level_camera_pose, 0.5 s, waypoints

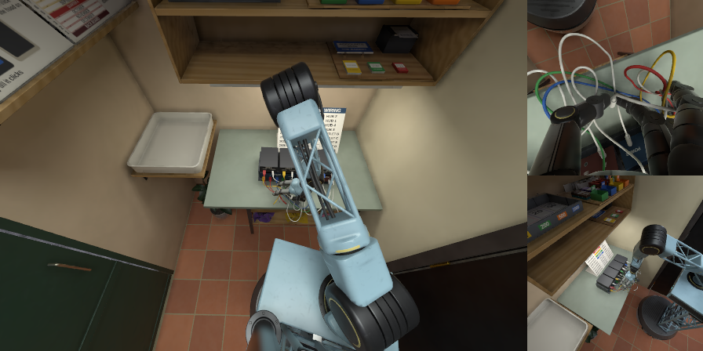R 161 958 487, -24 97 10, -89 -26 37, 4, tips 0 -18 175, 30 95 176, 0 9 179, -30 97 175. Base. Camera 1000, 0 83 55, 100 0 0
R540740372476597510411474537004t500500500i500500500m500500500r500500500 B500500500

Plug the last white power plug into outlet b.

R540738372476597509411475537000t500530485m500454467r500498501
